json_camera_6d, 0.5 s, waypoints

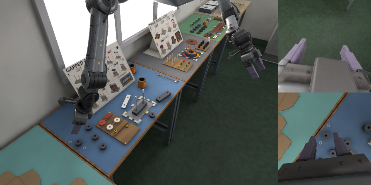R -293 158 833, -44 73 53, -21 -65 73, 46. L 637 -110 968, 52 85 11, -68 49 -54, 94. Base. Camera 799, -1 -75 -66
{"right": {"position": [-0.293, 0.158, 0.833], "rotation": [-0.875, -0.212, -0.436, -0.205, -0.652, 0.730], "gripper": 0.046}, "left": {"position": [0.637, -0.110, 0.968], "rotation": [0.511, -0.212, -0.833, -0.681, 0.491, -0.543], "gripper": 0.094}, "base": [0.000, 0.000, 0.000]}

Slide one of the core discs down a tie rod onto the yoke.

{"right": {"position": [-0.304, 0.162, 0.833], "rotation": [-0.875, -0.243, -0.420, -0.174, -0.650, 0.739], "gripper": 0.046}, "left": {"position": [0.638, -0.109, 0.969], "rotation": [0.511, -0.212, -0.833, -0.681, 0.491, -0.543], "gripper": 0.094}, "base": [0.000, 0.000, 0.000]}
